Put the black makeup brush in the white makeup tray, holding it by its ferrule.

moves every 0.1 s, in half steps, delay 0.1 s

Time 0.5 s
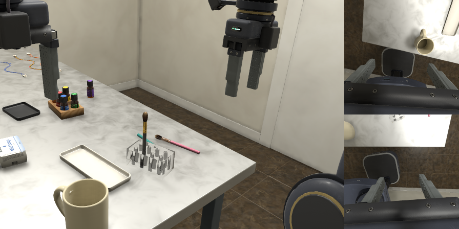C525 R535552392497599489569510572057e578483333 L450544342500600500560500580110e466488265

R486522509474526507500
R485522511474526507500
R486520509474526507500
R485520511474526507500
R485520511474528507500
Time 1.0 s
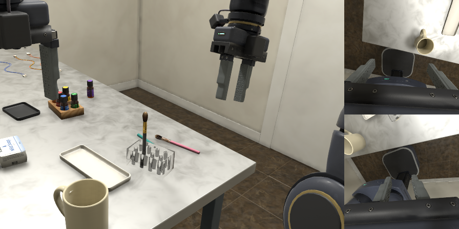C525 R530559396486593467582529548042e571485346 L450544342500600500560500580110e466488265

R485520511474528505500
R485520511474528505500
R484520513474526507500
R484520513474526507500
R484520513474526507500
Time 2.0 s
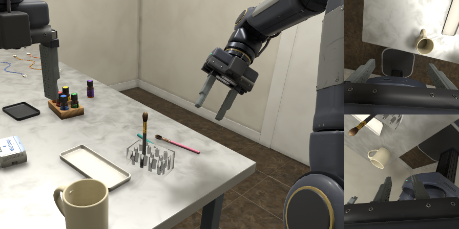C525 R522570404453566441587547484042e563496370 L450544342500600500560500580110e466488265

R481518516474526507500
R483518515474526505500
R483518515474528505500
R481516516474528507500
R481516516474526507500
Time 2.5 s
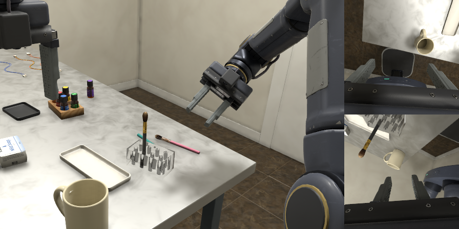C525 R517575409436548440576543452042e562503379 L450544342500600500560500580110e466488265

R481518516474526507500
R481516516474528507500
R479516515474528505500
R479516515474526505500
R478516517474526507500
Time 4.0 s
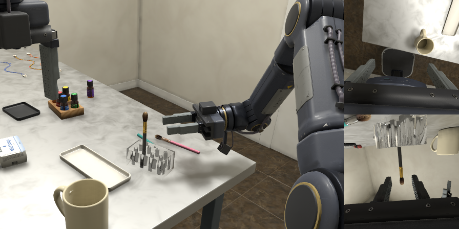C525 R500587422403507477523500403042e564518391 L450544342500600500560500580110e466488265

hold
hold
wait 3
R500496494
hold
hold
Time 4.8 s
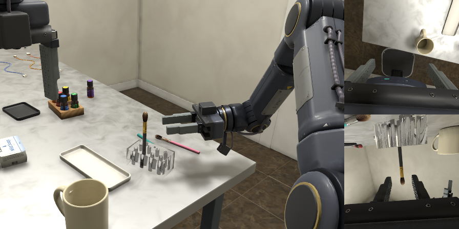C525 R500587421403507478523500403042e564518391 L450544342500600500560500580110e466488265

R501498498
hold
R497498497
R480500492
R461500489
R449502486
R445502487
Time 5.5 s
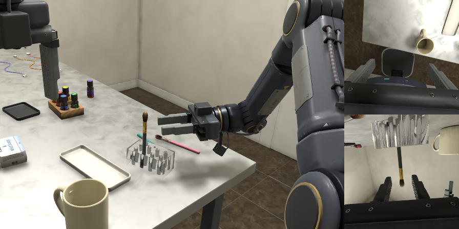C525 R495587420403507477523500403042e561518391 L450544342500600500560500580110e466488265

R459500490
R475498492
R490498494
hold
hold
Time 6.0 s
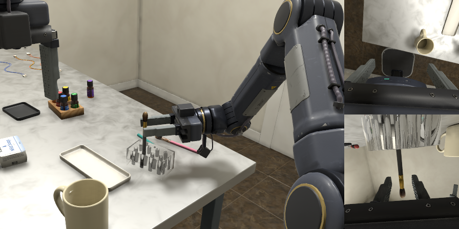C525 R487588418403507478523500403042e559518391 L451544342500600500560500580110e466488265

R501498498500500500460
R501498498500500500460
R501498498500500500460
R499498497500500500465
hold
hold
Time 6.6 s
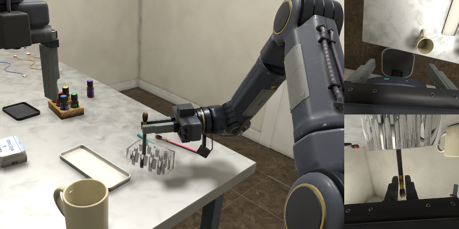C525 R486588418403507478523500403008e559518391 L450544342500600500560500580110e466488265

R501498496
R501492496
R501484498
R501470498
R499456497
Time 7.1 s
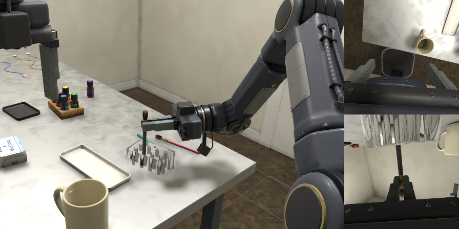C525 R487584419403507478522500403008e559516390 L450544342500600500560500580110e466488265

R500444496
R501436496
R501440496507494498500
R497456497519482497500
R495470496526474493500
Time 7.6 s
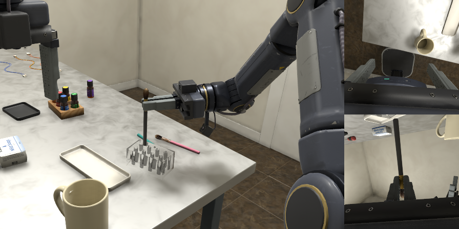C525 R486570418404510472528505404008e560508383 L451544342500600500560500580110e466488265

R494482493526474493500
R494486493528474494500
R492492493528474494500
R492496493526474493500
R490496492526474493500
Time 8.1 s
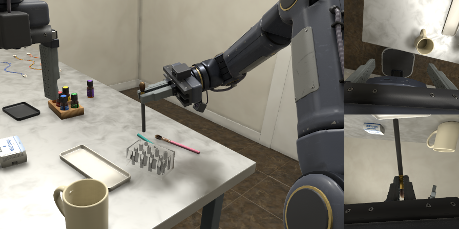C525 R484568417414525454551526418008e556508384 L450544342500600500560500580110e466488265

R490498492528474494500
R488502491529474492500
R488506491527474491500
R488506491526474493500
R487508490528474494500
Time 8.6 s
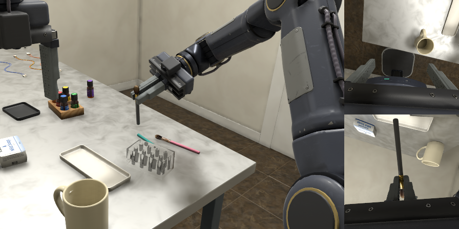C525 R482569416429542444570540441008e551508384 L450544342500600500560500580110e466487265

R487510490528474494500
R487510490526476493500
R485512490529474492500
R485514490529474492500
R484514492526474493500
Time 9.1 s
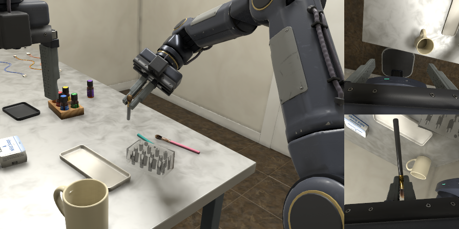C525 R478573414446561442584547471008e544508383 L450544342500600500560500580110e466487265

R486516492526474493500
R486516492528474494500
R485518490528474494500
R485518490527474491500
R484520492527474491500
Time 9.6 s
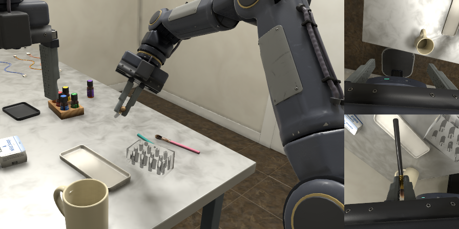C525 R473578412464578449590544504008e537507381 L451544342500600500560500580110e466487265

R486520492528474494500
R488520493528474494500
R488520493529474492500
R488522493527474491500
R487524490528474494500
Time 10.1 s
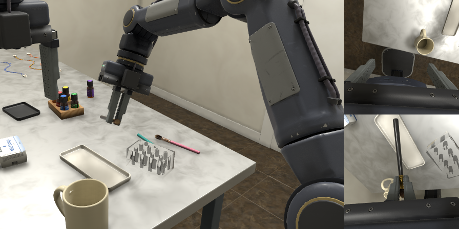C525 R470584411480591463587534536008e531505377 L450544342500600500560500580110e466487265

R488524493528474494500
R490524494528474494500
R490526494526474493500
R490528494529474492500
R491532494529476492500
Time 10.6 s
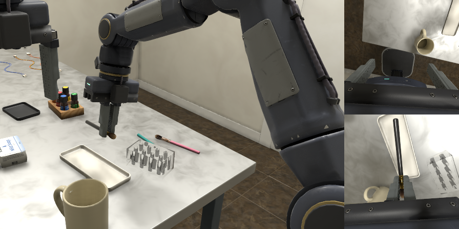C525 R467592410492598484576516562008e526503372 L450544342500600500560500580110e466487265

R491540494528474494500
R493548497524478494500
R493554497517484496500
R495548496510490497500
R501532498
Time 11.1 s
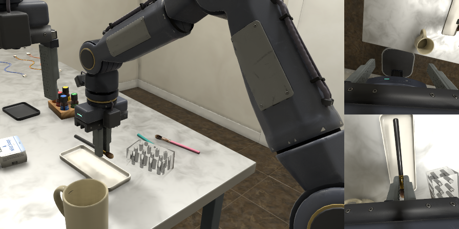C525 R464604409498600501565500576008e520504370 L450544342500600500560500580110e466488265

R501516496
hold
R501500498
hold
R501498498
hold
R501500498
R501508498
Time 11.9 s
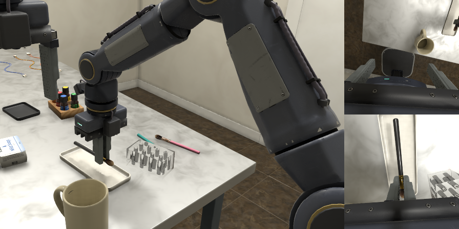C525 R465607409498600502564500576008e520505370 L450544342500600500560500580110e466487265

R500518500
R501526498
R501528498
R501522498
R501518498
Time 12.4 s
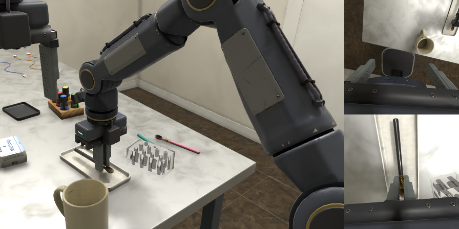C525 R464613409498600502565500576008e518508372 L450544342500600500560500580110e466487265

R501512498
R501506498
hold
hold
R501498498500500500522
hold
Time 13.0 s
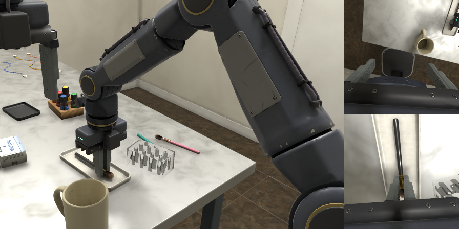C525 R464615409498600502564500576008e517509372 L450544342500600500560500580110e466487265

hold
hold
hold
hold
hold
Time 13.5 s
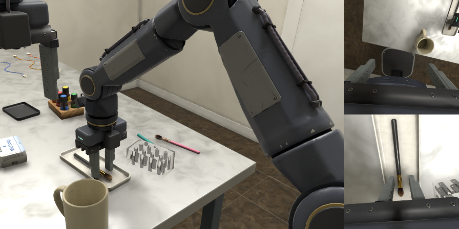C525 R464615409498600502564500576030e517509372 L450544342500600500560500580110e466487265

R501490498
R503474499
R503446497
R505420493
R508400490
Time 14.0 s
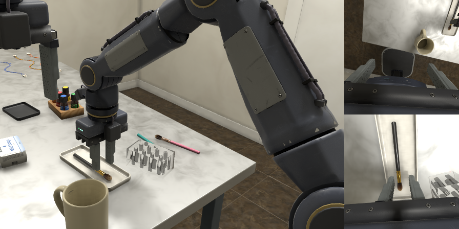C525 R465605409498600502564500576030e521504370 L450544342500600500560500580110e466487265

R514396486
R517412485
R514434486
R511466489
R504486495
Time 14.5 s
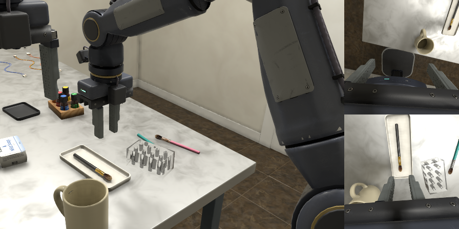C525 R468585406498600502564500576030e529496364 L450544342500600500560500580110e466488265

hold
hold
hold
hold
hold
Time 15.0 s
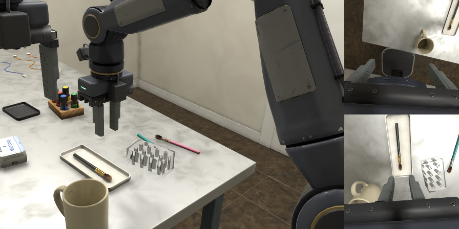C525 R468585406498600502564500576030e529496364 L450544342500600500560500580110e466488265

hold
hold
hold
hold
hold
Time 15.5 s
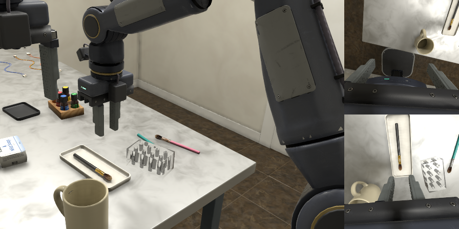C525 R468585406498600502564500576030e529496364 L450544342500600500560500580110e466487265

done
